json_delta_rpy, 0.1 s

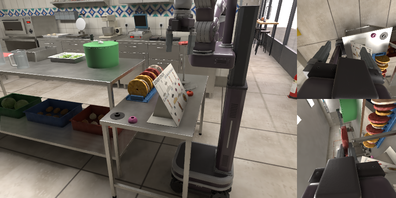R 213 -365 1072, 93 36 -7, -6 -2 -100, 14. L 125 477 1169, 2 10 -99, 93 -36 -1, 94. Base. Camera -49 1300 1328, 33 -85 -41, -94 -35 -3

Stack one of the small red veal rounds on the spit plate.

{"right": {"position": {"x": -0.4, "y": 0.1, "z": -6.9}, "grip": 0.00}}
